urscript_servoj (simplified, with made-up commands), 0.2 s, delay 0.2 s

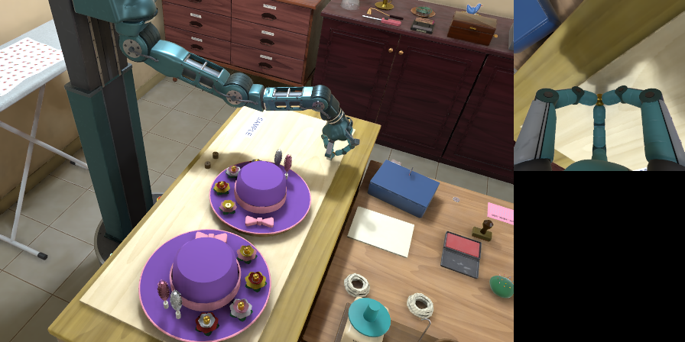R joints -12 64 38 10 -61 165, 728 152 29, 4 2 -100, -90 -42 -5, 10, tips 0 -13 136, 12 7 136, -12 7 136. Torso joints 597. Base. Camera 931 -1026 1001, -28 68 -68, 90 42 5
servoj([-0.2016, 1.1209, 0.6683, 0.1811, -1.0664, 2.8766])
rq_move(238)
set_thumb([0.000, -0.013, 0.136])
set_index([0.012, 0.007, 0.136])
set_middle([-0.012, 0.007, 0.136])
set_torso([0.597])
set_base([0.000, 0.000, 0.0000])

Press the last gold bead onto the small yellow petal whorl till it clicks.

servoj([-0.0888, 1.0639, 1.0164, 0.1904, -1.4120, 2.8844])
rq_move(255)
set_thumb([0.000, -0.009, 0.134])
set_index([0.006, 0.003, 0.132])
set_middle([-0.006, 0.003, 0.131])
